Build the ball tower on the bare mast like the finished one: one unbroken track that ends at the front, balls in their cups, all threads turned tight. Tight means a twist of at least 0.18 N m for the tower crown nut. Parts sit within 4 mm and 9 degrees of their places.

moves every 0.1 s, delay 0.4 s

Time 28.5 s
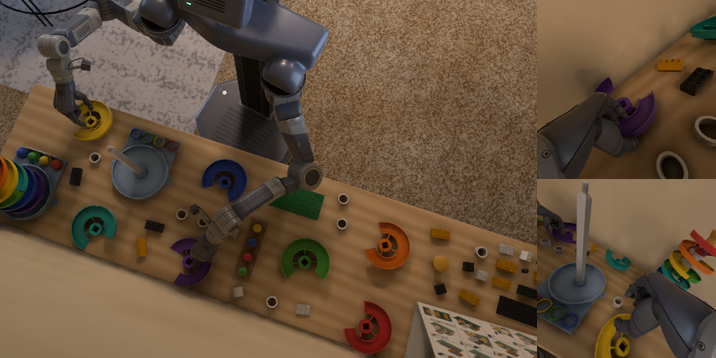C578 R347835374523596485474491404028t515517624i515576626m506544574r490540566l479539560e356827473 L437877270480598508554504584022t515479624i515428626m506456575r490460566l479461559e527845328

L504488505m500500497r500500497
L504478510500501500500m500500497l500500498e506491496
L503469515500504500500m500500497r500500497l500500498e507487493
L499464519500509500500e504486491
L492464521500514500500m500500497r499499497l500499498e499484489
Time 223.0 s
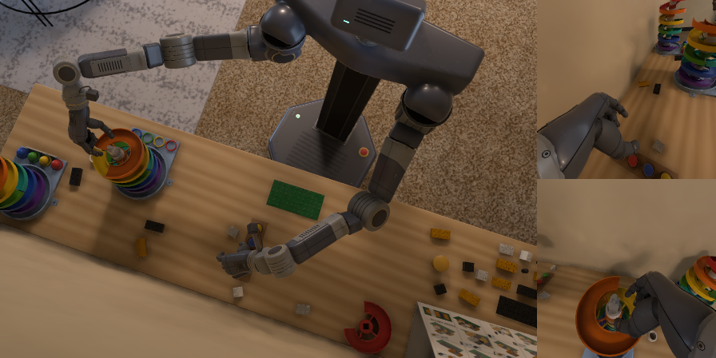C578 R375802342543588480452503412028t515517625i515577626m506544574r490540566l479540559e433779404 L471829265483592536588499547031t515485625i515421626m506457574r490460566l478461560e570804292

R551510502500495504500 L518527487495483497500
R553511493499495505500 L518528487496482496500e509512507
R553512488499495505500 L518527487496482496500e507510507
R552512485499495504500 L517526489496484497500e504510508
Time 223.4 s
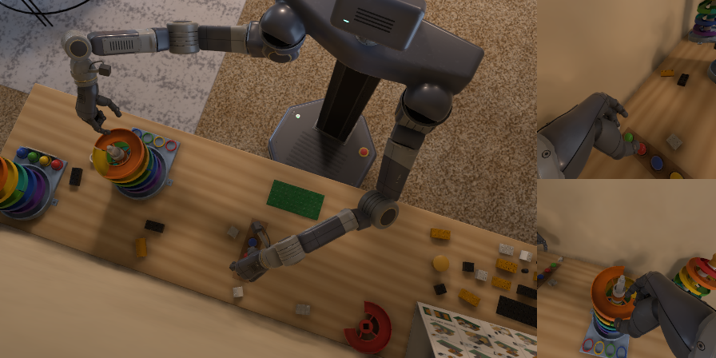C578 R382799356538591482456501410028t515517625i515577626m506544574r490540566l479540559e436790420 L477840260478594525576500565031t515485625i515421626m506457574r490460566l478461560e579813295

R552512483499495504500 L516524490497485497500
R551512482499495504500 L512516493498489497500
R548511483499496504500 L505507498
R541510486500496504500e512515498
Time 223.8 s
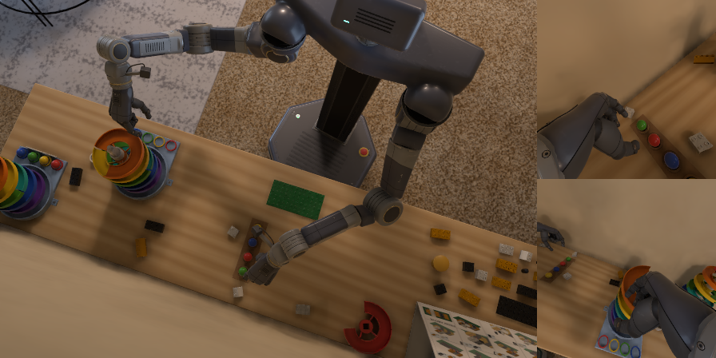C578 R407805355531594484463496407028t515517625i515577626m506544574r490540566l479540559e444806427 L485854253478597512553502585031t515485625i515421626m506457574r490460566l478461560e584819298

R532507490500497503500e508510499
R520503494499498501500e505506498
hold
R502500500
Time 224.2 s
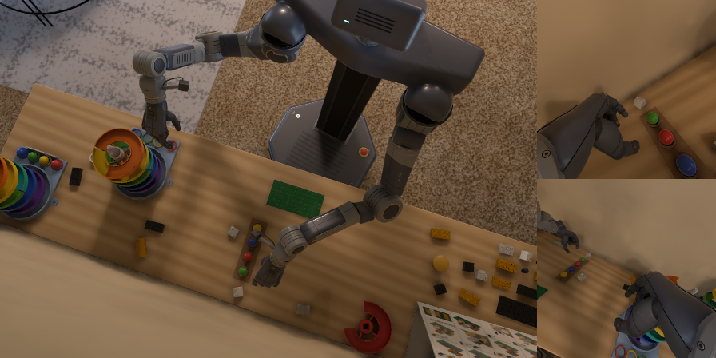C578 R428811347525596485470493405028t515517625i515577626m506544574r490540566l479540559e452818426 L490861250480598505539503592031t515485625i515421626m506457574r490460566l478461560e584822301

hold
hold
hold
hold
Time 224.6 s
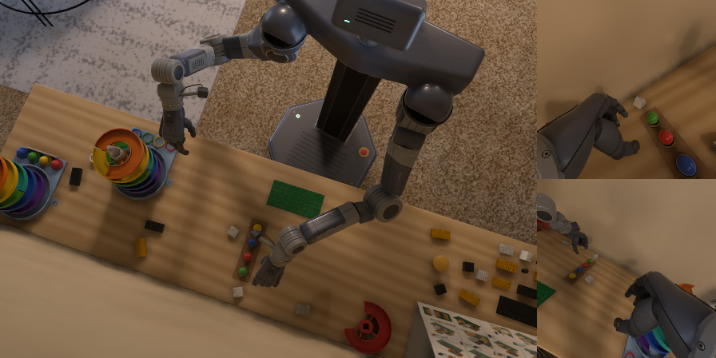C578 R437813344523596485473492404028t515517625i515577626m506544574r490540566l479540559e454821426 L490861250480598505540503592031t515485625i515421626m506457574r490460566l478461560e584822301

R500499500
hold
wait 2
B499503500
B498510500
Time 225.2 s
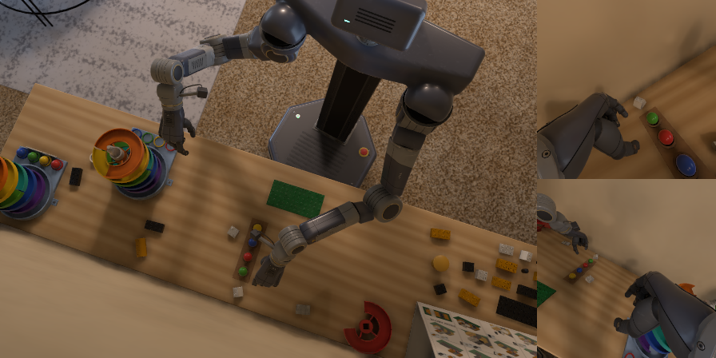C578 R437813344523596485473492404028t515517625i515577626m506544574r490540566l479540559e455821426 L490861250480598506540503592031t515485625i515421626m506457574r490460566l478461560e584822301

B497519500
B495529501
B493538501
B491546501
B490552501
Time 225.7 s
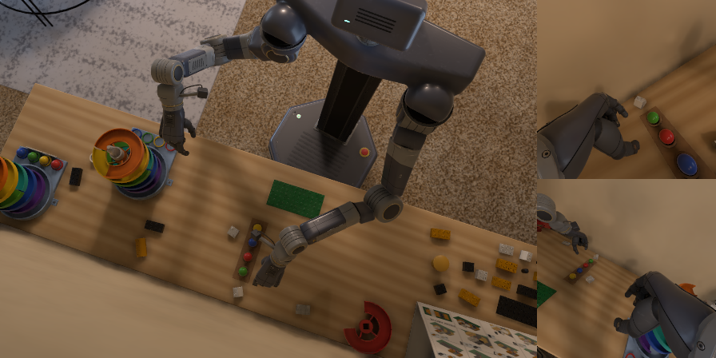C578 R438813344524596485473492404028t515517625i515577626m506544574r490540566l479540559e456821426 L491861249480598505540503592031t515485625i515421626m506457574r490460566l478461560e586822300

B489557501
B488561501
B488564501
B488565501
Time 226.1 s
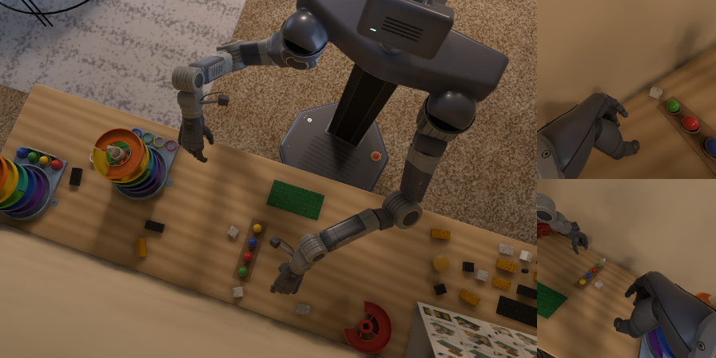C578 R454813338523596485473492404028t515517625i515577626m506544574r490540566l479540559e471820420 L507861243480598505539503592031t515485625i515421626m506457574r490460566l478461560e602822295

B488565501
B488563501
B488560501
B489556501
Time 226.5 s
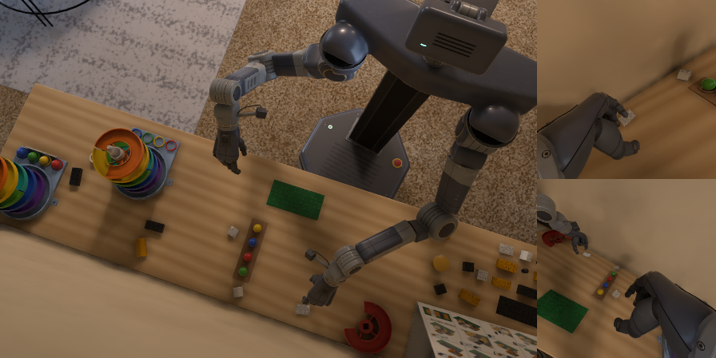C578 R480813328523596485474492404028t515517625i515577626m506544574r490540566l479540559e497821411 L534861234480598505539503592031t515485625i515421626m506457574r490460566l478461560e628822286

B490551501
B492544500
B494536500
B495527500
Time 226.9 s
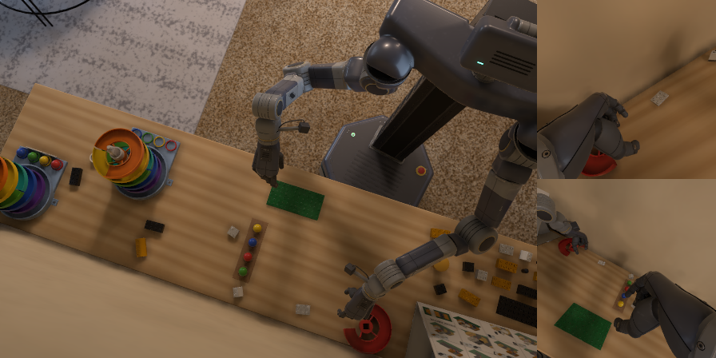C578 R508813319523596485474492404028t515517625i515577626m506544574r490540566l479540559e525821401 L562861225480598505539503592031t515485625i515421626m506457574r490460566l478461560e655822277

B496518501
B498508500
hold
hold
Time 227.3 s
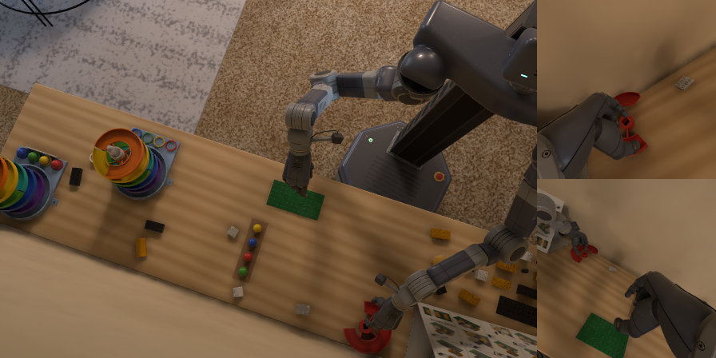C578 R528813312523596485474492404028t515517625i515577626m506544574r490540566l479540559e544821394 L582861218479598505539503592031t515485625i515421626m506457574r490460566l478461560e675822270

hold
hold
hold
hold
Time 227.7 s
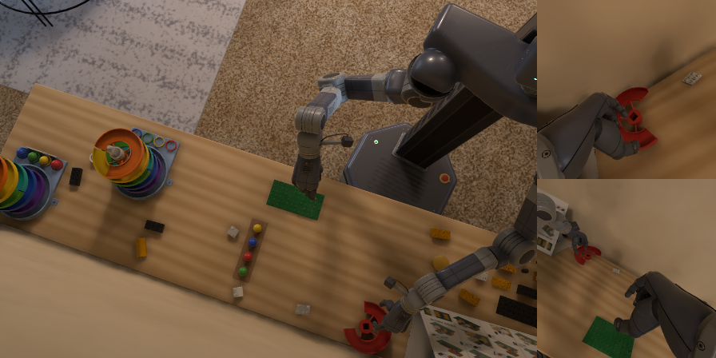C578 R532813310523596485474492404028t515517625i515577626m506544574r490540566l479540559e549821393 L586861216480598505539503592031t515485625i515421626m506457574r490460566l478461560e679822268

hold
hold
hold
hold
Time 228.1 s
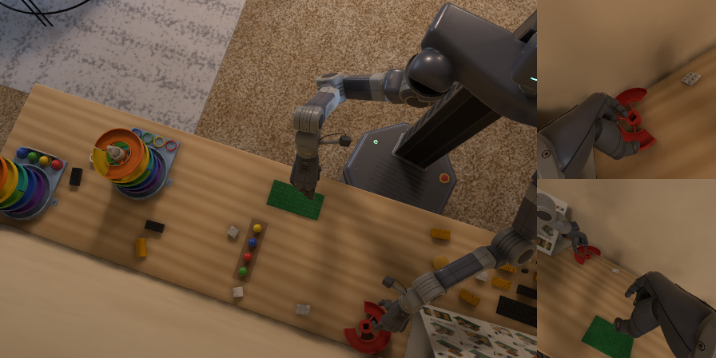C578 R532813310523596485474492404028t515517625i515577626m506544574r490540566l479540559e548821393 L586861217480598505539503592031t515485625i515421626m506457574r490460566l478461560e679822269

L502516504
L502531507
L502534507
L501528504
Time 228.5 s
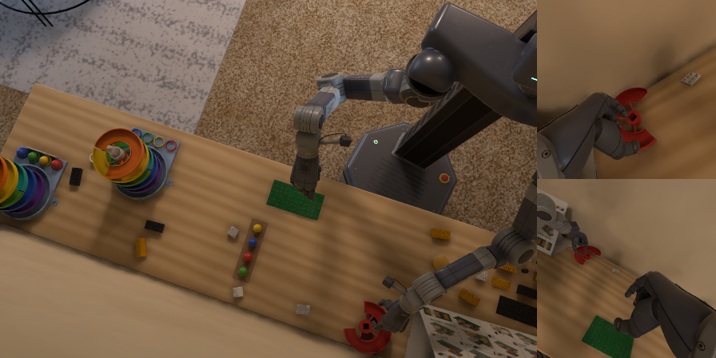C578 R532813310523596485474492404028t515517625i515577626m506544574r490540566l479540559e548821393 L586861217480598505539503592031t515485625i515421626m506457574r490460566l478461560e679822269

L501521502
L501514501
L501507500
hold
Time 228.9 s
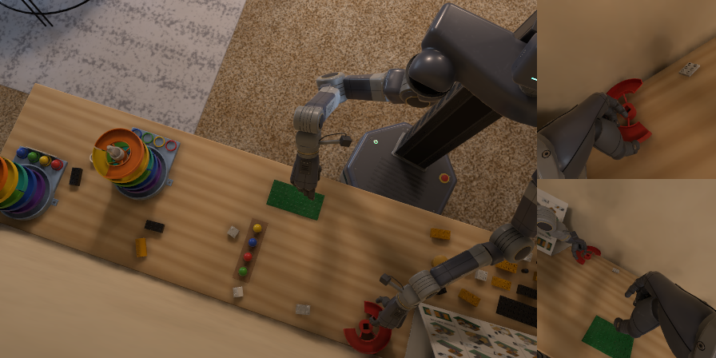C578 R532813310523596485474492404028t515517625i515577626m506544574r490540566l479540559e548821393 L586872219480598506539503592031t515485625i515421626m506457574r490460566l478461560e679825272

hold
Lt500494500i500505500
hold
Li500506500
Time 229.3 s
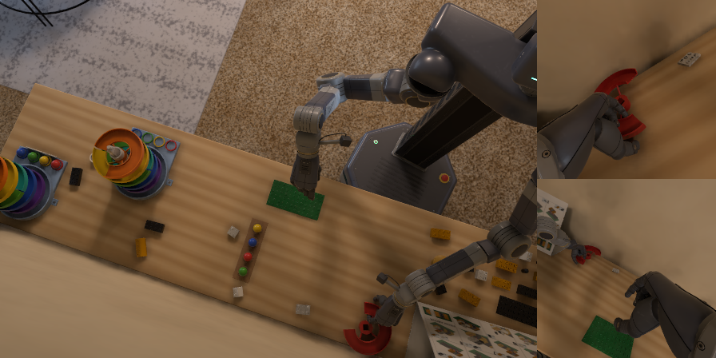C578 R532813311523596485474492404028t515517625i515577626m506544574r490540566l479540559e548821393 L586879219480598505539503592031t515486625i515421626m506457574r490460566l478461560e679827274

Lt500495500i500506500
Lt500495500i500506500
Lt500495500i500506500
Lt500498499i500503499
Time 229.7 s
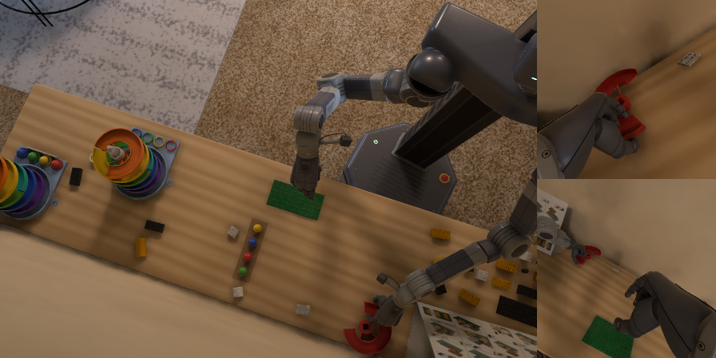C578 R532813311523596485474492404028t515517625i515577626m506544574r490540566l479540559e548821393 L586879219480598506539503592027t515483625i515425626m506457574r490460566l478461560e679826274

Lt500490498i501509498m500500499r500500499l501500499
Lt501482496i502516495m500500497r500500497l501500497
Lt501477495i502520494
L502496500m500500497r500500497
L502488500m500500497r500500497l500500498
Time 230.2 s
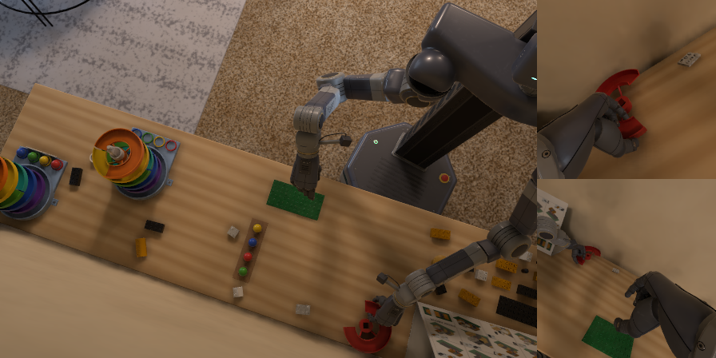C578 R532813311523596485474492404028t515517625i515577626m506544574r490540566l479540559e548821393 L586879219480598506539503592023t515481625i515430626m506457574r490460566l478461560e679826273

L500482502499497501500m500500497l501500498
L498482504499490500500m500500497r500500497l501499498e495496498
L497487507500485500500m500500497r500500497l500499498
L497492506500483500500
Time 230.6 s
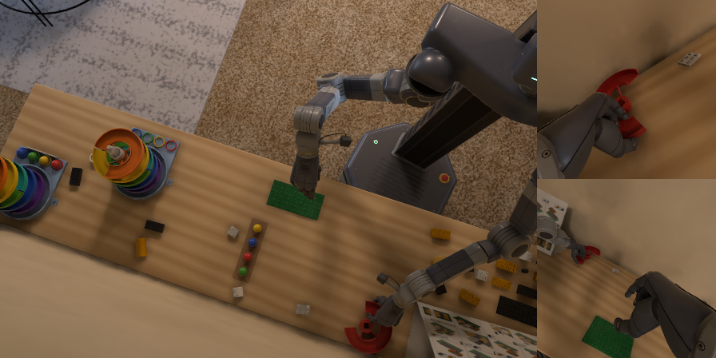C578 R532813310523596485474492404028t515517625i515577626m506544574r490540566l479540559e548821393 L586878219480598506539503592020t515479624i515431625m506456571r490460563l479460557e679827273

L497498506500483500500m500500497r500499497l500500498
L497499505499482500500
L497499505499482500500m500499497l500499498
L497499505500482500500
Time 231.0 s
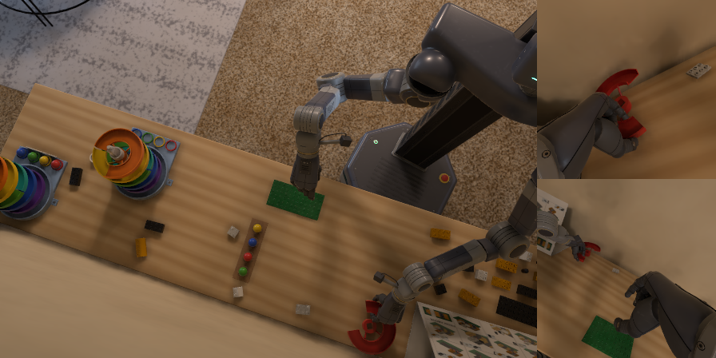C578 R532813311523596485474492404028t515517625i515577626m506544574r490540566l479540559e548820393 L585871221479598502523503597020t515479624i515431625m506456567r490460559l479460554e677826273

L497501504500482500500r499499499
L496503503500483500500
L497507502500486500500
L499513501500491500500r500498499
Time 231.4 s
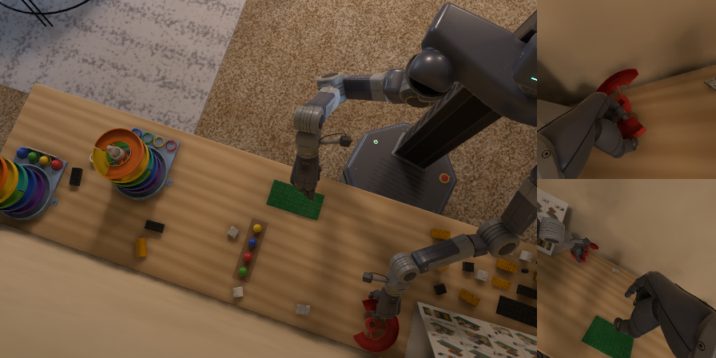C578 R532813310523596485474492404028t515517625i515577626m506544574r490540566l479540559e548821393 L583871222479598496499504600020t515479624i515431625m506456564r490459557l479459552e670825275

L501514501
L502511501
L502507501
hold
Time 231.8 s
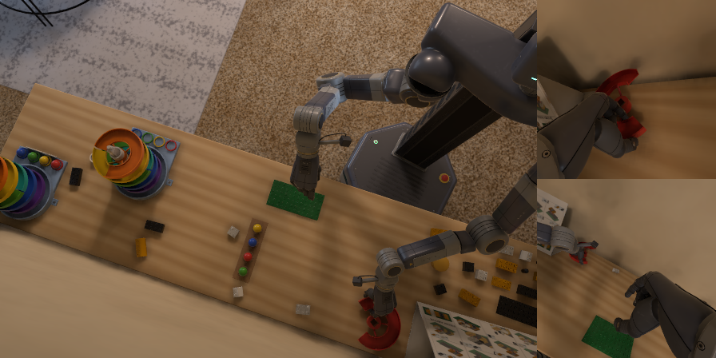C578 R532813311523596485474492404028t515517625i515577626m506544574r490540566l479540559e548820393 L581874223481598491472503596021t515479624i515431625m506455563r490459556l478458551e660821277

hold
L501499500
hold
Lt501489498i502510498
